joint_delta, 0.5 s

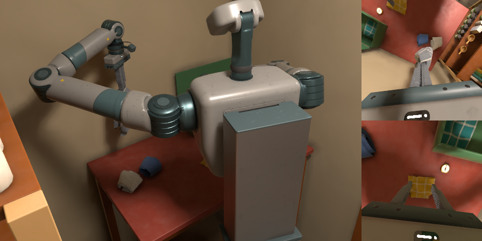R joints 75 21 -89 116 -105 93 74, 479 -27 151, 1 -2 -100, 35 -94 2, 67. L joints 104 59 -81 111 -77 106 -70, 532 346 422, 3 1 -100, -82 57 -2, 2. Torso joints 795. Base. Camera -766 358 980, 85 -17 -50, -24 -97 -7

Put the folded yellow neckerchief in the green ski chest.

R422487427559392479589503 L501499500499501502500504 T498 B500500500
